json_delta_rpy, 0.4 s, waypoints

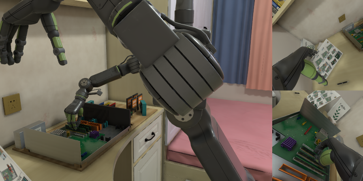R 554 -143 58, 2 7 -100, 17 98 7, 4, tips 15 39 123, 24 58 125, 7 58 125, -10 43 56, -22 41 51. L 283 429 474, 0 -2 -100, -100 0 0, 96, tips 15 12 123, 21 -106 124, 4 -106 125, -13 -107 122, -28 -104 102. Base. Camera -54 852 531, 27 -93 -25, -96 -28 -1

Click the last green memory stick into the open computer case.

{"right": {"position": {"x": -13.7, "y": -24.7, "z": 40.0}, "rotation": {"roll": -0.1, "pitch": 0.1, "yaw": -6.8}, "grip": 0.05, "thumb": {"thumb_x": 0.0, "thumb_y": -2.2, "thumb_z": 1.0}, "index": {"index_x": 0.0, "index_y": -1.4, "index_z": 0.0}, "middle": {"middle_x": -1.0, "middle_y": 0.1, "middle_z": 0.0}, "ring": {"ring_x": 0.0, "ring_y": 0.0, "ring_z": 4.0}, "little": {"little_x": 1.0, "little_y": -3.0, "little_z": 3.0}}, "left": {"position": {"x": 1.5, "y": 0.0, "z": -0.2}, "rotation": {"roll": 0.0, "pitch": 0.1, "yaw": 0.0}}}
